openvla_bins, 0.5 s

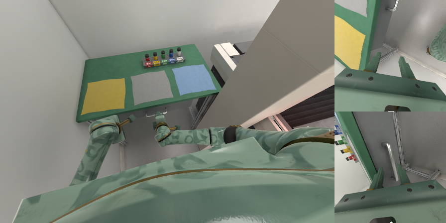R -51 30 697, -19 -43 88, 13 88 45, 36. L -230 79 562, -14 6 99, 32 95 -1, 50. Base. Camera 1352, 0 -48 -88

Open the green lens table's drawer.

127 128 136 128 128 128 83 127 112 124 136 130 148 116 128 128 128
